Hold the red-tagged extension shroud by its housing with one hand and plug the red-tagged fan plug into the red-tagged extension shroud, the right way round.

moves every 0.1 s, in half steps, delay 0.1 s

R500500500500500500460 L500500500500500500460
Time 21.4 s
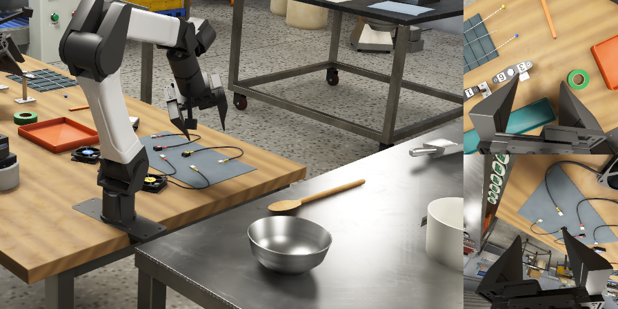C522 R500649642528585544407536489075 L376650737540590518523509403075

R497498501501498503460 L511498494504508501460
R496496505503496503460 L531496482509520505466
R492494510506492507480 L555494470515536510500
R489492511509490510500 L574494458523548513500
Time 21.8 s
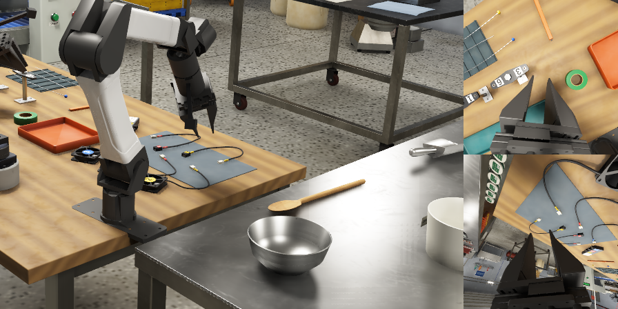C522 R499648643525585546407534487021 L382649734539590517509514401025

R485492511510488512500 L583492452525556514500
R484492513510488512500 L586492449526558516500
R484494513510488512500 L586494449526558516500
R484498513510488512500 L584498449526558516500
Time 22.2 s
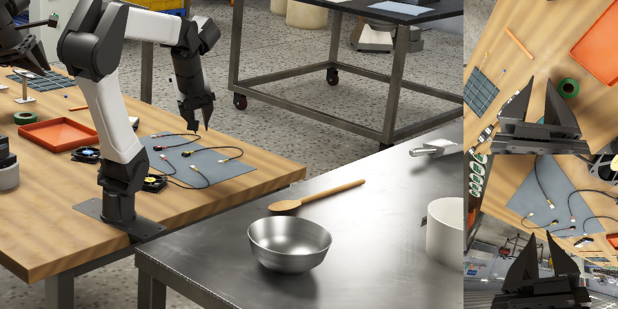C522 R496648645513584553405527481021 L398648724536592517469529410025

R482500513508488512500 L584500449526558516500
R480502512508488512500 L586502449524558516500
R481506510508488514500 L586504449524558516500
R483510511508488514500 L586506449526558516500
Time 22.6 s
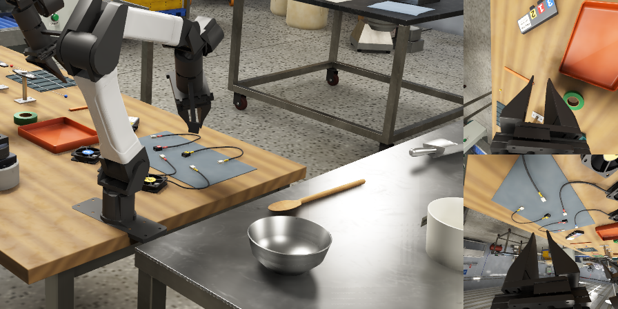C522 R493648647503581558405521476021 L412648715534592518437536431025

R484512513508486514500 L584510449526558516500
R484514513510486512500 L586514449524558516500
R484516513510488512500 L586516449524560516500
R482520513509488514500 L587518448524560516500
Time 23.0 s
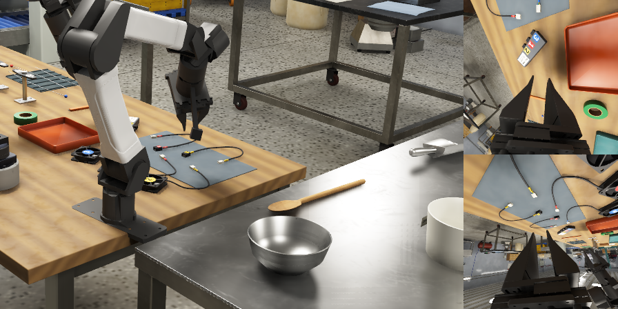C522 R489650650489577563406513468021 L431651704531593521410536474025

R483520515508488514500 L585520445526560516500
R484522513508488514500 L584526444526560516500
R484522513510488512500 L581528445524560516500
R485524511510488512500 L580530447523560518500
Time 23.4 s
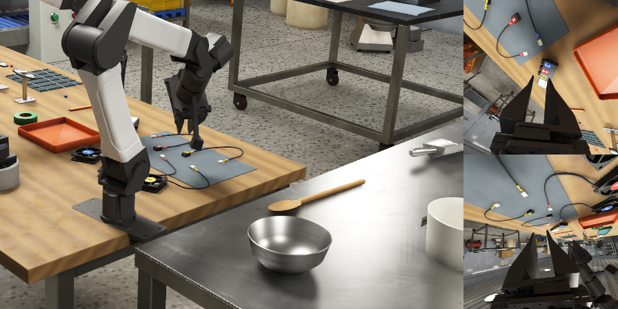C522 R486654653477571566408507461021 L447655694531592524405527517025

R483526511508486512500 L581530445525560518500
R482530513508488512500 L584534444525560518500
R483528511508490512500 L575534450521554517500
R486526508506490511500 L566530457520548514500
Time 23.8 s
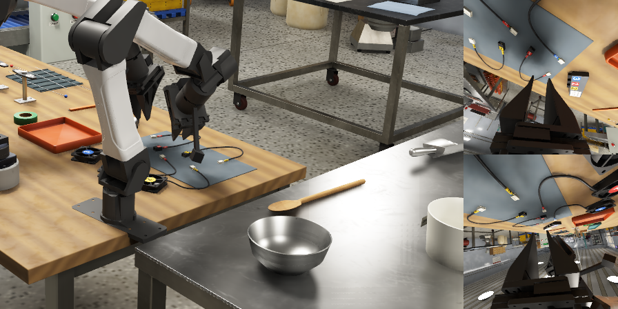C522 R483659655466565568411503454021 L464660684531591527418511556025

R489520506505492508500 L548526465517540513500
R493514506504494506500 L535522475514530509500
R497508503 L522516483509518505500
R497506501501498503500
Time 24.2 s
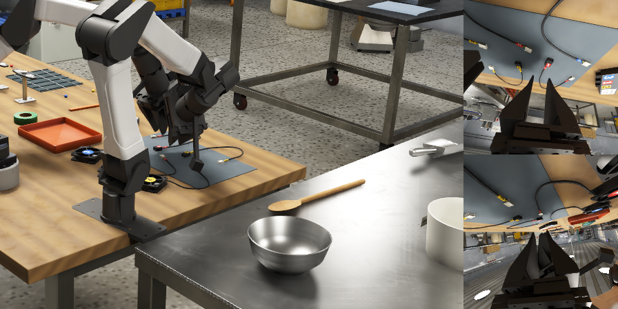C522 R482662656461562568413500450021 L471663679531591529431501572025

hold
L503506499499502502500
hold
L501504498
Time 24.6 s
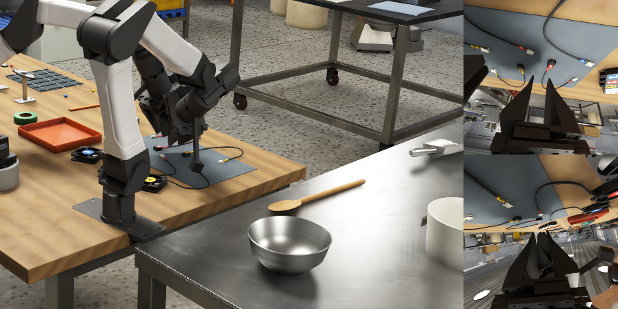C522 R481662656460562568413500450021 L472664678531591528432500573025

hold
hold
L498508506500500500500
L492514514500498500500
L488522519502496501500
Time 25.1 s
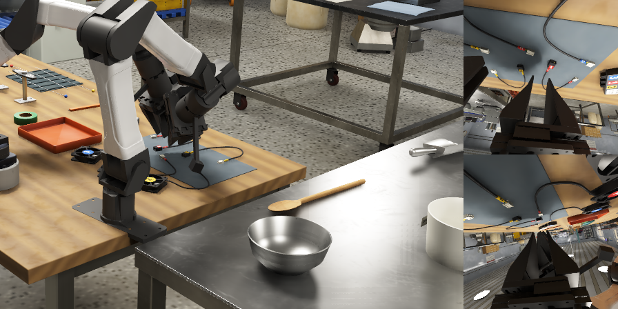C522 R481662656460562568413500450021 L472665679531591529432500573025

L485528522502494501500
L488528519
L493528512
L500524504
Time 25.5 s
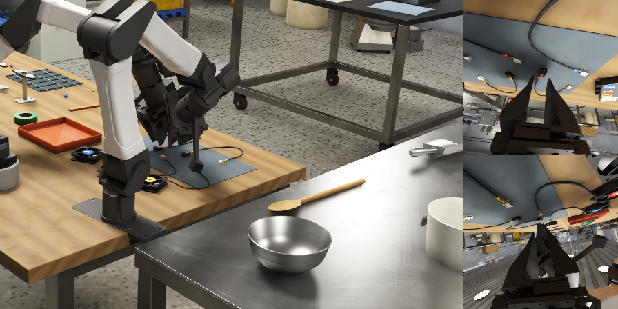C522 R481662656460562568414500450021 L469671682529591530430499571025

L499520502
L499514504
hold
hold
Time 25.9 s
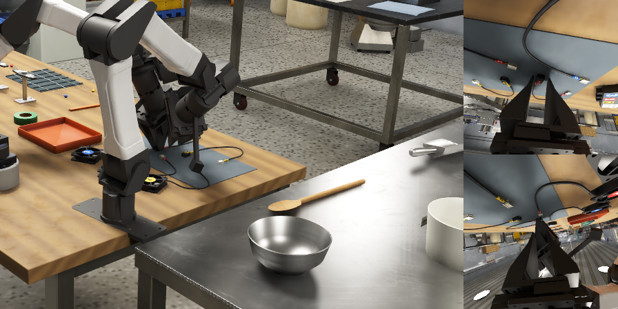C522 R481662656460562568413500450021 L469674682530590530430500571025

L499508502499500502497
hold
hold
L500508500500500500497
hold
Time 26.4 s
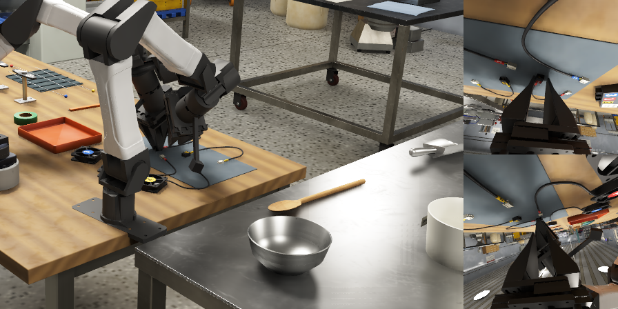C522 R481662656460562568413500450021 L469674682530591530430499571022

L499510504499500502497
hold
L500508500499500502497
hold
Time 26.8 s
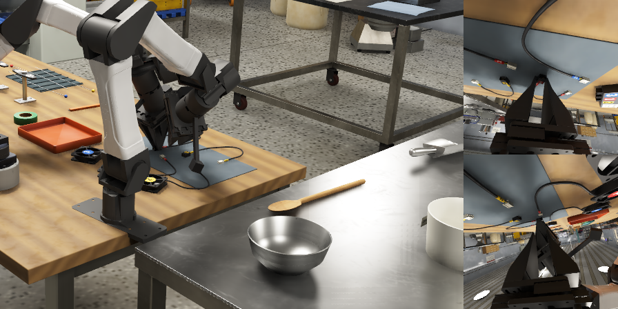C522 R481662656460562568413500450021 L469674683530591530430500571016

L500508500500500500497
hold
hold
L497510503499498502496
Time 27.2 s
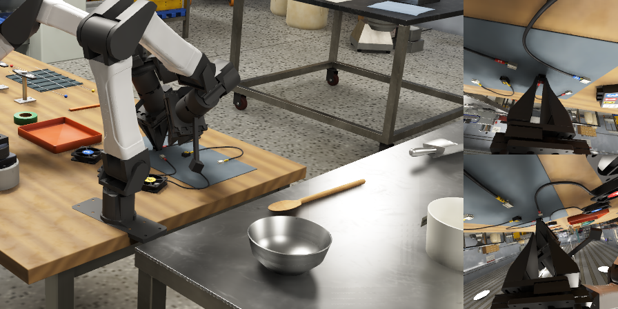C522 R481662656460562568413500450021 L470674682531590530430500571013

L497510501499500502509
L496508500499500502500
L497508501
L496510500499498504500
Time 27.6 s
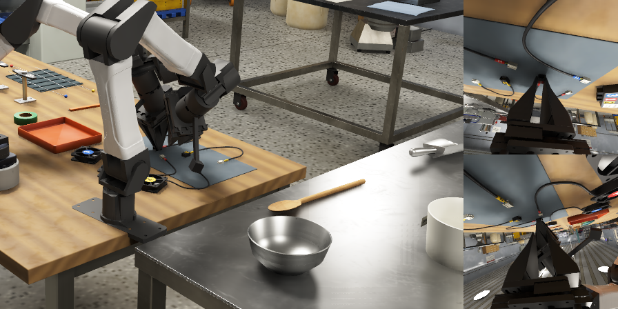C522 R481662656460562568413500450021 L470674683531590530430500571013

L496510499492494503500
L496510499486488503500
L496510499477480504500
L496512499473476504500
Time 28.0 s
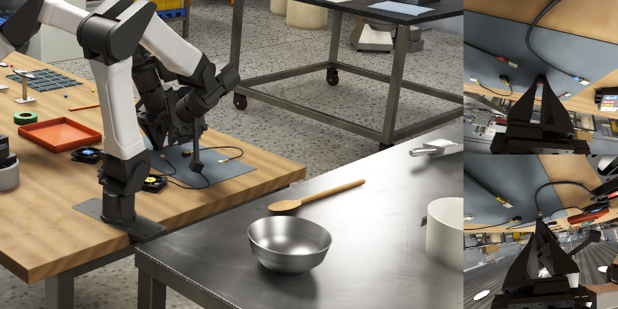C522 R481662656460562568413500450021 L470674683528593525425505565013

L495514496470474506500
L495514496471474504500
L497514497471472504500
L494516498470472506500
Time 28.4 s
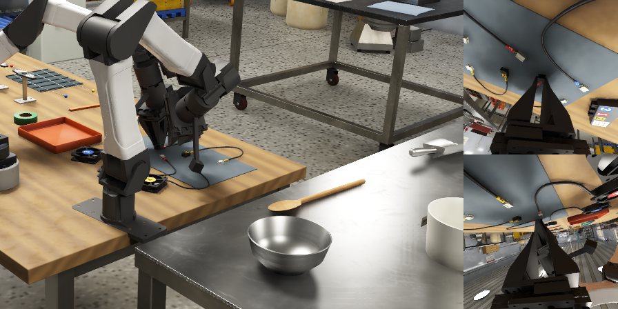C522 R481662656460562568413500450021 L470674682526596512416516551013

L492518499472472506500
L492518499471472508500
L489518500473472509500
L491512501473470509500
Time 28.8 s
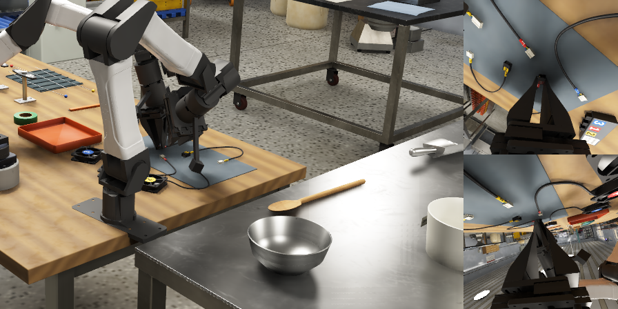C522 R481662656460562568413500450021 L471674681525597498408524531013

L489512500473470513500
L489512500473472515500
L487512499474472518500
L486512497474472518500
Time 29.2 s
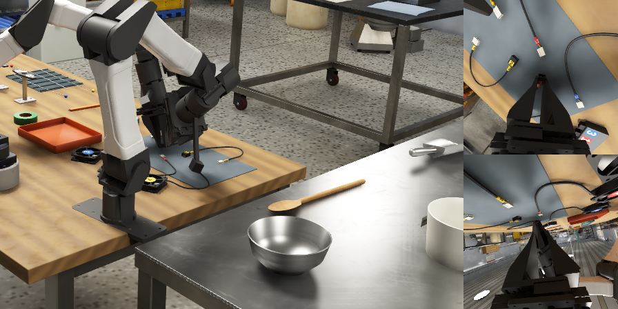C522 R481662656460562568414500450021 L473673681524595483403526505013

L486514497473472520500
L485514494472472522500
L486514492472474523500
L484514492470474523500
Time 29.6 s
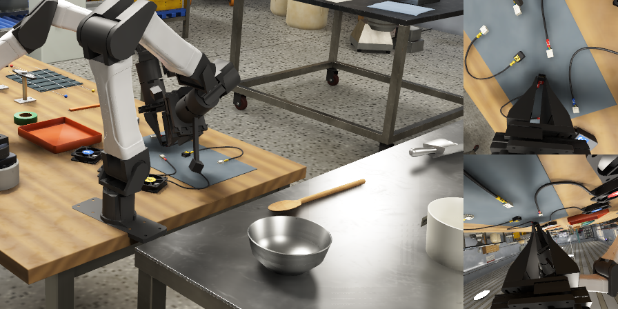C522 R481662656460562568413500450021 L474671681523593471403519484013

L483516489470474523500
L482518487470476523500
L479518488472480522500
L480520486478484519500
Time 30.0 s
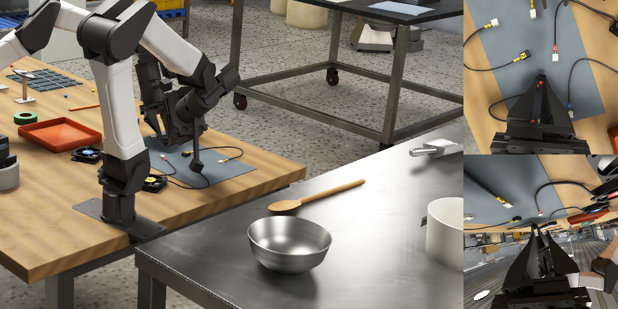C522 R481662656460562568413500450021 L475670681524588460406510467013

L477524487
L475530488
L471544491497500518500
R499502502 L466556493500500523500
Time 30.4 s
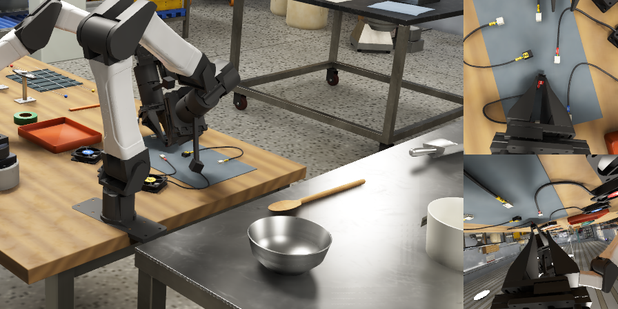C522 R481662656460562568413500450021 L475671681525586455408506461013

R494504510 L464564495503500525500
R488508519 L460574499506500530500
R484510524 L465558502
R484512526498500499500 L464552503
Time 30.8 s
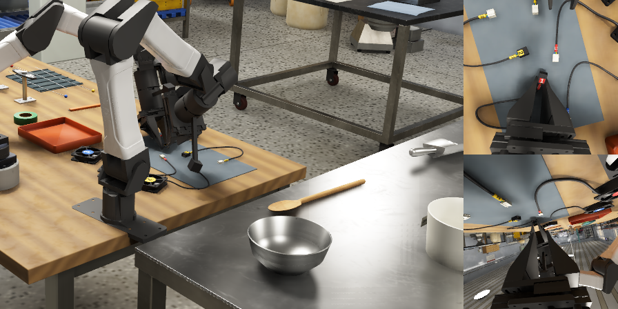C522 R479663659460561568414500450021 L475674681522587456408504461013

R487510523 L472536496500500517500
R489508517 L477522493497500514500
L477520498498500512500
hold
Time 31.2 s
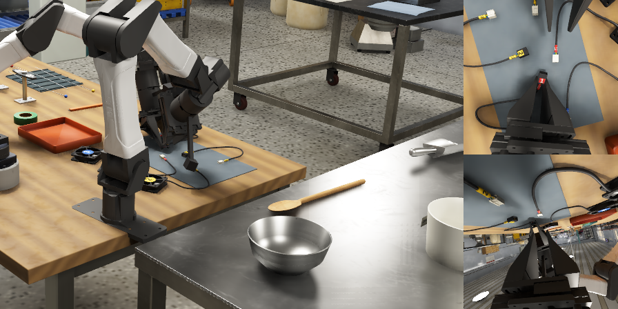C522 R477664663460562568414500450021 L475674680523586455408504461013

hold
R497512501 L478520496
R495522502501500498500
R492532503501502496500
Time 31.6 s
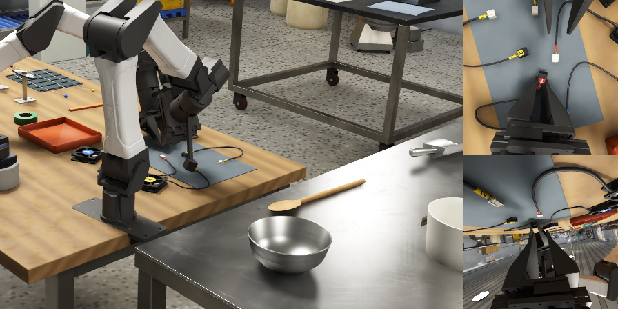C522 R477666663461562568414501450021 L475674680523586455408504461012

R492536505502502494500
R494538504
R495534502
R497528501
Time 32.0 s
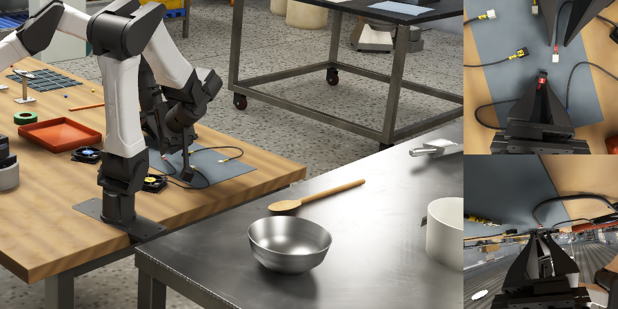C522 R476672664463562569413503450021 L475674680523586455408504461012

R498520499
R498514499
R496510499498500499500
hold
